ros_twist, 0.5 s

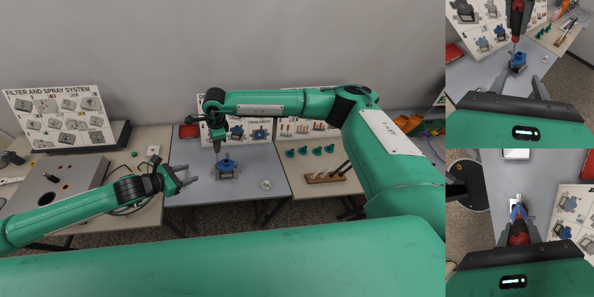R 545 -20 1102, 1 0 -100, 98 19 1, 33. L 438 90 1074, 48 -72 -50, -83 -56 1, 55. Base. Head -5 53. Camera 130 -5 1622, 60 -6 -80, -9 -100 0

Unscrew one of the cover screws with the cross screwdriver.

right_twist: {linear: {x: -0.006, y: -0.004, z: 0.000}, angular: {x: 0.01, y: 0.01, z: -2.09}}
right_gripper: {position: 0.000}
left_twist: {linear: {x: 0.000, y: 0.000, z: 0.000}, angular: {x: 0.00, y: 0.00, z: 0.00}}
left_gripper: {position: 0.055}
cmd_vel: {linear: {x: 0.000, y: 0.000}, angular: {z: 0.000}}
head: {pan: 0.00, tilt: 0.00}
